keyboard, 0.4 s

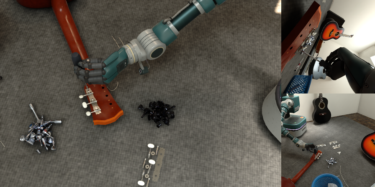R -105 859 521, -98 17 12, -14 -16 -98, 18, tips 4 28 123, 21 60 125, 4 63 126, -13 64 123, -28 60 109. Camera 1004, 7 88 46, 100 -8 0

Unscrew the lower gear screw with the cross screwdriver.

> d3 r1 s2 k2 q21 j3 x15
